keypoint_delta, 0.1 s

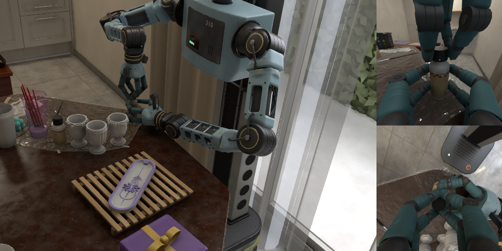R -149 691 1307, 0 100 0, 91 0 -42, 0, tips 19 -3 130, 19 6 130, -19 3 131, -19 -6 129. L -147 742 1305, -75 10 65, 65 0 76, 26, tips 19 21 130, 19 -21 130, -19 -21 130, -19 21 130. Camera 786, 4 52 85, 100 -8 0

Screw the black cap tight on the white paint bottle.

R500498500504501506496501494t500523485i500467476m500467474r500530478 L500501500490500489510500512t500488496i500521492m500521492r500479492
